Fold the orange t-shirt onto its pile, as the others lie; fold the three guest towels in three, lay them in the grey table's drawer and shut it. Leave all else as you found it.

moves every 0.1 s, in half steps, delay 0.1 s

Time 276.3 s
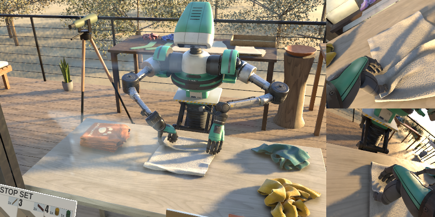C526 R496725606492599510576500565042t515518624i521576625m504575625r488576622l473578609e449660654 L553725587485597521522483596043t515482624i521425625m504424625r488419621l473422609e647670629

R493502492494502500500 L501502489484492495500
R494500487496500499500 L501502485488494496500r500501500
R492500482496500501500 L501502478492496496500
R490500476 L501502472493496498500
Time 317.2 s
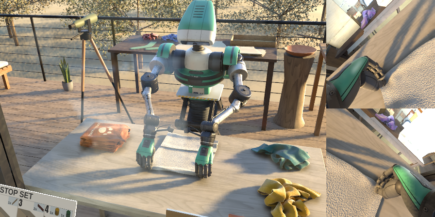C526 R477729557502600506469506405008t515533625i521557627m504556626r488556622l473557609e475663660 L536727538502600506534494594008t514467625i521444626m504445626r487444622l473441609e596671624

R499508503m500493499r500494500l500495500 L503508501i500506500m500506500r500506500l500504500
R501508502m500492499r500494500l500495500 Li500506499m500507499r501506500l500504500
Rt500504499i500497499m500497499r500495500l500495500 Li500507498m500506499r501505500l500504500
Rt502519494i499489497m501495497 Lt502483495i499509496m500505497l500507500
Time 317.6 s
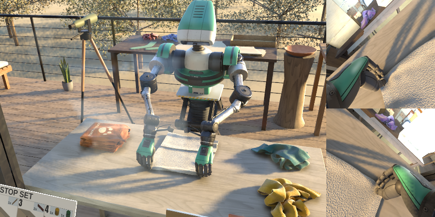C526 R477729557502600506469506405007t514532625i521556626m503552627r487549622l473552609e474663661 L536727538502600506534494594004t514468625i521449626m504449626r487451622l473445609e597671624

Rt504534486i499482493m501491494 Lt504468487i498515493m501508495
Rt506542478i498477489m501487493 Lt506457478i498521489m501511493
R498508501 Lt505461479
Rt504538479i497480490 Lt505462479i494520490
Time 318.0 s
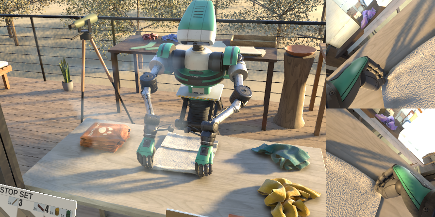C526 R477729557502600506469506405000t517540623i522551625m501553627r487547622l473549609e474663661 L536727538502600506534494594000t515462624i522450625m505451625r488453622l473451609e597672624

Ri497480490m504486492 Li496522489m500511494
Rt505529483 Lt506462480i497523489
Rt506525485i497480490m501492496 L504508499m500512494
Lt506462479i496523488
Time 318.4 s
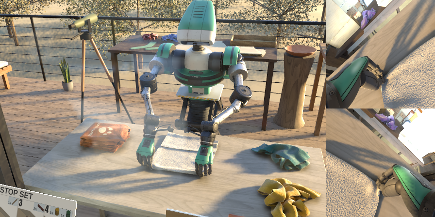C526 R477729557502600506469506405000t517550620i523553626m507547623r487547622l473549609e474663661 L536727538502600506534494594000t515462624i522450626m506451626r488453622l473451609e597672624

Ri496477489 Lt506461479i496524488m500513493
R501502502 L504506501
R501498504 L505502503
R502490506498500501500 L504496505t506460478i496524487
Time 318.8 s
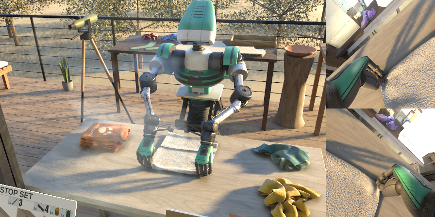C526 R477729558502600506469506405000t517550620i523553626m507546624r487547622l473549609e473663661 L536727539502600506534494594000t514463624i522450626m503452625r488453622l473451609e598672624

R503482508 L504488507498500501500m503512493
R504474513498498501500 L506478511496502501500
R508468516496498501500 L507470515496502501500
R507464521494500502500 L506468517496502501500
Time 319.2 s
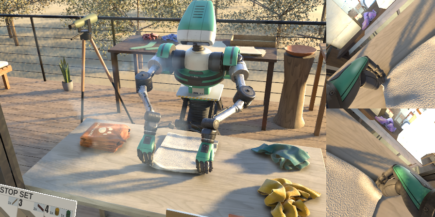C526 R478724560501600503469504405000t517550620i523553626m507546624r487547622l473549609e466661664 L537723540501600504535496594000t514462624i522449626m503452625r488453622l473451609e603672624

R510462524494500502500 L506466519496502501500
R511460528496498501500 L508464523495502504500
R513460532496498501500 L511464526495502504500
R513460533494498500500 L512466530494504502500
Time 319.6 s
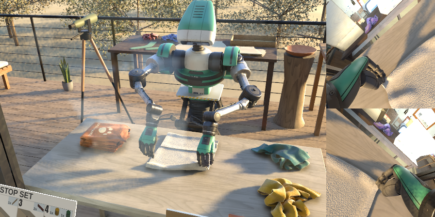C526 R480716565499600499470499405000t517550620i523553626m507546624r487547622l473549609e456657669 L539716545499600500536500593000t514462624i522449626m503452625r488453622l473451609e612672625

R516464535492498501500e463480523 L512466530492504503500
R515468537492500503500t502522486i496479490m498495496r500504500l500503500 L513468533493504504500
R518468540492498503500t501514491i497484493m497498498 L514470535493504504500
R519470544491498503500t500506496i498489496m497500500 L515470537491504505500
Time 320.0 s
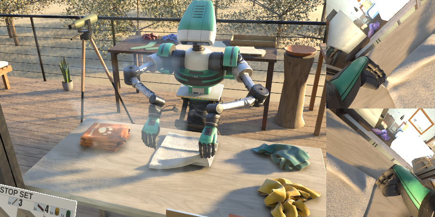C526 R484708573498600493471493405000t515550620i523552626m505546623r487550622l473551609e449654674 L541709552497600494539507592000t514462624i522449626m503452626r488453622l473451609e622672627

R520468546491498503500t499497500i498495499m499503502 L515470539491504505500
R519472549491498503500t499491502i498500500m499505502 L517474543491504505500e549492515
R521478550490498501500t499492502i499499500m500505503e474488528 L517478543491504505500
R520486548490498501500t499493501 L517484543491504505500
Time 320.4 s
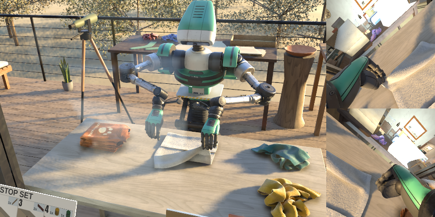C526 R488702583496599485472484405000t514544621i522551626m503548624r487551622l473552609e442652680 L544703560493599486541515590000t514462624i522449626m503452626r488453622l473451609e632671630

R520488546491498503500m500502501 L516490541491504503500
R518498547492498503500t500499500 L516500541492504503500
R518504547492498503500t502515495i499492497m500496498 L515502539493506504500
R518510547491498503500t504528487i498484492m501492495 L515508539491506505500
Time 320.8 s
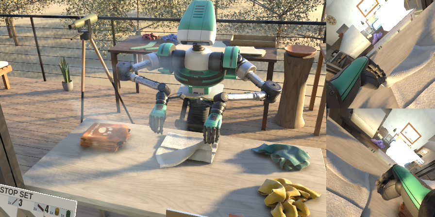C526 R492701593494597477474477406000t514543621i522550626m503550625r487551622l473552609e438652686 L548702569489597480543523587000t514461624i522449626m503452626r488453622l473451609e641671635

R519514544491498503500t505532482i497481490m501490494 L517512539491504505500
R519518542491498503500t505521489i500485493m501493496e489512516 L515516537491504505500
R516524541492498503500t505513493i504490496m502495498e492510513 L514520535491504505500
R515524537492498503500t503504497i504495499m502497499e492512513 L513522533492504503500
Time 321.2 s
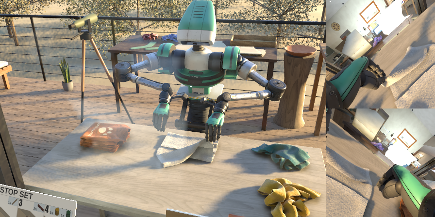C526 R495704601492595471476470408000t511547620i517551625m502550625r487551622l473552609e436654689 L550705576485595474545530584000t514461624i522449626m503452626r488453622l473451609e647671640

R513524533492500503500t502495500i505500500m502500500e495514510 L512522530492502503500
R511524528494500502500t501492501i501502500m501500500 L508520525495502504500
R510522524494498502500 L507520521497502503500
R506518519t500497501 L507516515496502501500
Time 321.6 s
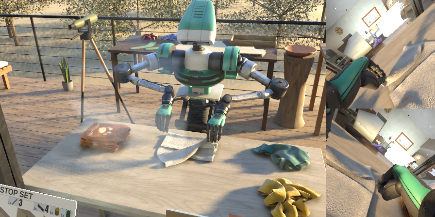C526 R498709608491593465478464409000t513540620i522549625m503550625r487551622l473552609e435658691 L553710582483594469546535582000t514461624i522449626m503452626r488453622l473451609e653671646

R504514513498500501500 L504512513
R503506508t502515495i500496498m501496498 L503508508
R501502504t504528486i499488494m501492495
Rt505528485i498488493m501491495
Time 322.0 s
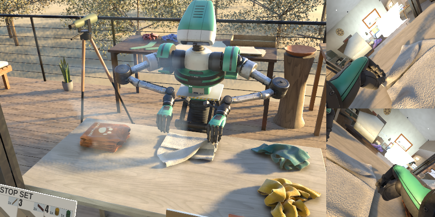C526 R498711610491593464478463410000t513543620i522547624m504549625r487551622l473552609e435659692 L553711583482593468546536581000t514461624i522449626m503452626r488453622l473451609e654671647

Rt504517491i498496497m501494496
Rt502507496i500502501m501495498
R498496494500498500500t502501498i503504502m502497498r500502500l499503500
R497492486504494501500t500487502i503513504m500506500r500508500l499509501
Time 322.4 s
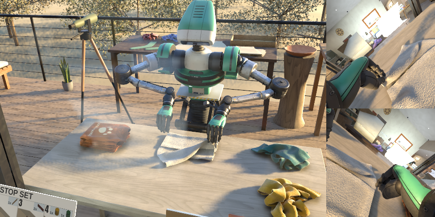C526 R498711609491593464478463410000t513549617i523546624m503551625r487551622l473553609e435659692 L553711583482593468546536581000t514461624i522449626m503452626r488453622l473451609e654671647

R495486474509486501500t499474504i502524505m501517501r500518500l499517500
R494480462511480501500t499472503i503525504m499518500r500515500l500517500
R492480452513476500500t500481502i501520502m501514500
R494482445515472501500t500492502i499510499r500506500l501506499e506466485
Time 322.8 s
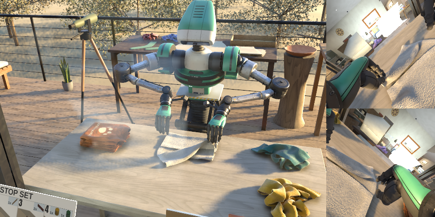C526 R497708602495596471491471405031t512522621i525567629m503569625r487568622l472571610e435655691 L553711583482593468546536581000t514461624i522449626m503452626r488453622l473451609e654671647

R494484439518470502500t501498502i498505498
R495488436518470502500i498503498
R498494437517470501500t501501501i498501498
R500502437515472499500t501501501
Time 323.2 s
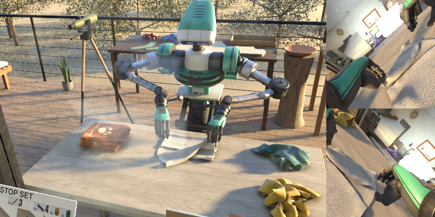C526 R497706591498598482510482402037t513520623i523573627m504571625r487572622l473574609e437650687 L553711583482593468546536581000t514461624i522449626m503452626r488453622l473451609e654671647

R502510436515474501500t501501501
R504518435515474501500t501501501
R506522437513476502500
R508528442511478501500t501502501i499499499
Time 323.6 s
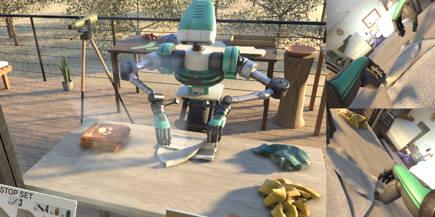C526 R497709577500600493529493405036t514521624i522572626m504571625r487572622l473574609e445649677 L553711583482593468546536581000t514461624i522449626m503452626r488453622l473451609e654671647

R506526454509482501500
R504520467507488502500t501501500
R502510482503494501500 L501498502
hold
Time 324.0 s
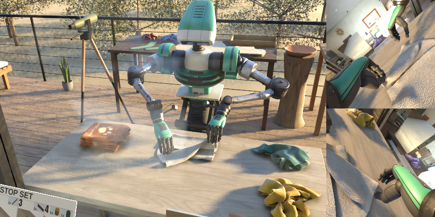C526 R498714568500600500540500408034t515523624i521571625m504572625r487572622l473574609e456653668 L553712583482593468546536581000t514461624i522449626m503452626r488453622l473451609e654671647

hold
R500500500500500500500
R500500500
hold
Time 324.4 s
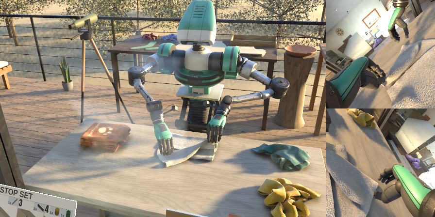C526 R498714568500600500541500409034t515522624i521571625m504571625r487572622l473574609e458654667 L553711583482593468546536581000t514461624i522449626m503452626r488453622l473451609e654671647

R501504502
R503514501497500499500
R504526501495502497500e497506503
R507534502493504498500
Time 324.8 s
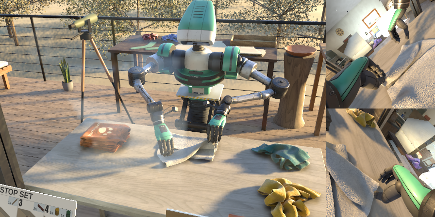C526 R499716568501600499540498409034t515522624i521571625m504572625r487572622l473574609e457655668 L553711583482593468546536581000t514461624i522449626m503452626r488453622l473451609e654671647

R507538502493504498500
R507540502495504497500
R505534503495504497500
R505528503495504497500
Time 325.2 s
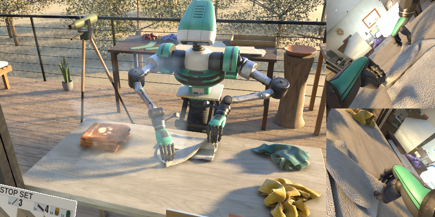C526 R501725568503600494537493407034t515522624i521571625m504572625r487572622l473574609e457659668 L553711583482593468546536581000t514461624i522449626m503452626r488453622l473451609e654671647

R503516501
hold
R500502500
hold
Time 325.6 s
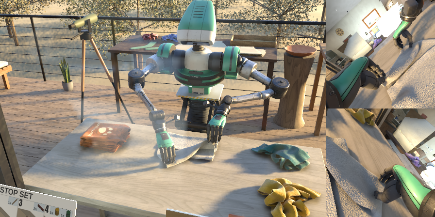C526 R501727568503600492536492407034t515522624i521571625m504571625r487572622l473574609e457660669 L553711583482593468546536581000t514461624i522449626m503452626r488453622l473451609e654671647

hold
R500498500
R500500500
R500504500
R500506500
R502508499
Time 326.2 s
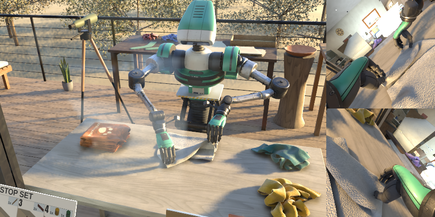C526 R501728568503600492536492407034t515522624i521571625m504571625r487572622l473574609e457660669 L553711583482593468546536581000t514461624i522449626m503452626r488453622l473451609e654671647

R502508499
R500508500
R500508500500500500500
hold
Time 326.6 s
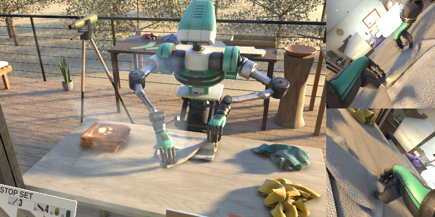C526 R501728568503600492536491407034t515522624i521571625m504571625r487572622l473574609e458661668 L553711584482593468546536581000t514461624i522449626m503452626r488453622l473451609e654671647

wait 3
R500508500t500503500i500497500m500497500r500496500l500496500
Rt500505500i500496500m500495500r500494500l500495500
Ri500496500r500494500l500495500
Rt500504500i500495500m500495500r500494500l500495500
Rt500504500i500495500m500495500r500494500l500495500
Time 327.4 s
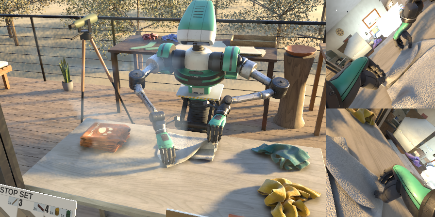C526 R501728568503600492536491407027t515525624i521567625m504567625r487566622l473569609e458661668 L553711584482593468546536581000t514461624i522449626m503452626r488453622l473451609e654671647

R499510503t500504500i500495500m500495500r500494500
Rt501505500i500495500m500495500r500494500l500496500
Rt501505500i500495500m500495500r500494499l500496500
Rt501506500i500495500m500495500r500494499l500496500
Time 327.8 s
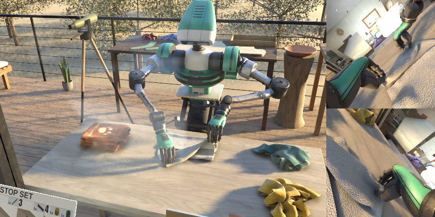C526 R501728568503600492536491407018t514528625i521561626m504561625r487557622l473563609e457661668 L554711584482593468546536581000t514461624i522449626m503452626r488453622l473451609e654671647

R500510500t501506500i500494500m500495500r500494500l500496500
Rt500507500i500494500m500495500r500495500l500496500
R499510503t500507499i500495500m500495500r500495500l500496500
R499508503t500507499i500494499m500495500r500495500l500496500
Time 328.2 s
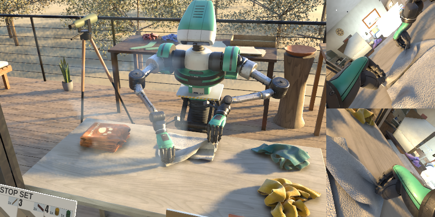C526 R501728568503600492536491407007t515533625i521555626m504556625r487551622l473558609e457661668 L554711584482593468546536581000t514461624i522449626m503452626r488453622l473451609e654671647

Rt500508499i500493499m500495500l500496500
Rt500503499i500498499m500495500l500496500
R499510503m500495500l500496500
Rm500495500l500496500
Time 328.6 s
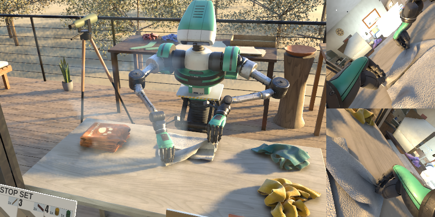C526 R501728568503600491536491407004t515533625i521554626m504551625r487547622l473553609e457661668 L554711584482593468546536581000t514461624i522449626m503452626r488453622l473451609e654671647

Rt501515496i500492498m500498499l500496500
Rt503530489i499484494m501495496
Rt505542479i498477489m501492494
Rt506543477i497476488m501490494
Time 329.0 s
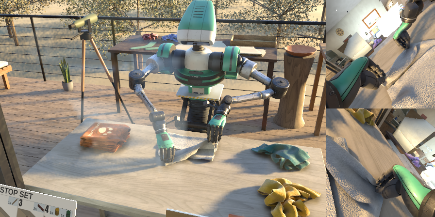C526 R501728568503600491536491407001t515535625i522553626m504551625r487547622l473549609e457661668 L553711584482593468546536581000t514461624i522449626m503452626r488453622l473451609e654671647

hold
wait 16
R497506503500502500500 L499500498
R497502503 L499498496
R495496504498504501500
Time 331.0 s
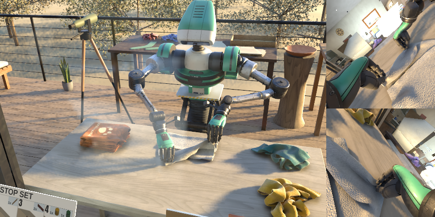C526 R501728568504600491535490407001t514537625i521553626m503551625r487547622l473549609e457660669 L553711583482593468546536581000t514461624i522449626m503452626r488453622l473451609e654671647

R493488504498506501500 L499496496
R494480506498508501500 L499494496
R494474508496508499500 L499494496
R494470513494510500500 L498494494
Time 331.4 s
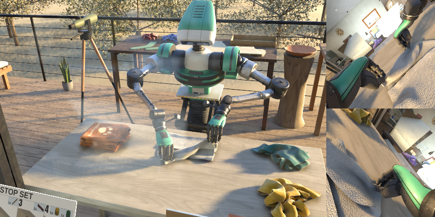C526 R500725569503599489531489406000t514537625i521553626m503551625r487547622l473549609e455659670 L553710582482593468546536581000t514461624i522449626m503452626r488453622l473451609e654671647

R492468515496512499500 L497492492498500501500
R493466517496512499500 L497490492
R494466519494512500500 L497492492
R492468522494514500500 L497492492
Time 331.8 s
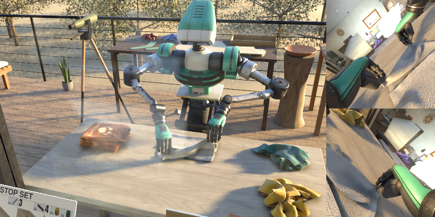C526 R498718572502599485523485404000t514537625i521553626m503551625r487547622l473549609e450656673 L553709581482593468546537581000t514461624i522449626m503452626r488453622l473451609e653671646

R491472524494514500500e475486521 L497490492
R491472530494514500500 L497488492
R493472536494516500500 L497486491
R495472542493516498500 L495486491
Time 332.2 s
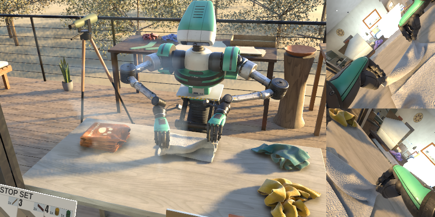C526 R496712577500598479512480403000t514537625i521553626m503551625r487547622l473549609e444653678 L552707579482593468546537581000t514461624i522449626m503452626r488453622l473451609e653671645

R494474546493514498500 L495488491
R494476546494514500500 L497488491
R497480547494516500500 L497488492
R503484546494516500500e484498522 L498492494
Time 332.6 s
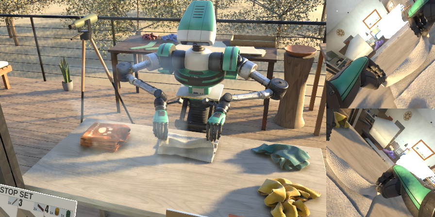C526 R495706588498596473499473404000t514537625i521553626m503552625r487547622l473549609e438653686 L551704577482593468546537581000t514461624i522449626m503452626r488453622l473451609e651671643

R504488543494514500500e489498516 L499494496
R507496540494514500500e492502513 L500498500
R511504539494512500500 L501504504
R510508535496510499500 L503508509
